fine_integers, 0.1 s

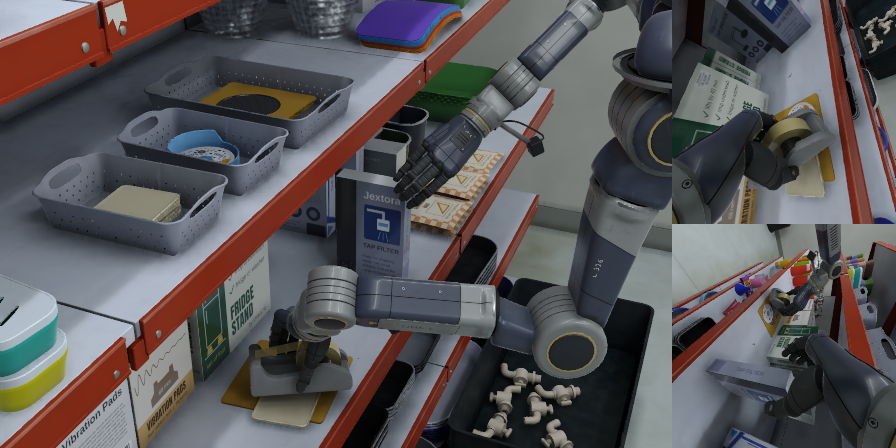R 467 -99 194, 65 0 -76, -1 100 0, 76, tips 15 2 125, 21 92 126, 4 92 125, -13 93 121, -28 94 107. L 517 273 55, 22 12 -97, -49 87 0, 51, tips 16 -19 124, 21 -85 125, 4 -85 125, -12 -85 121, -28 -87 110. Camera 44 1187 879, 36 -80 -49, -91 -41 -1
46693,-9934,19418,-86,24398,-34,7560,1506,165,12453,2133,9233,12555,365,9218,12517,-1277,9298,12126,-2771,9392,10750,51687,27320,5545,-7362,27937,908,5147,1557,-1850,12438,2088,-8483,12538,409,-8513,12535,-1240,-8498,12129,-2763,-8701,10991

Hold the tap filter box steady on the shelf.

48285,-9711,18676,-172,24403,-12,6725,1506,579,12453,2132,8816,12554,365,8692,12517,-1277,8672,12126,-2771,8975,10907,51663,27304,5740,-7364,27929,889,3690,1681,-6239,10648,2011,-5835,12054,403,-7078,12224,-1190,-7777,12073,-2767,-8778,10997
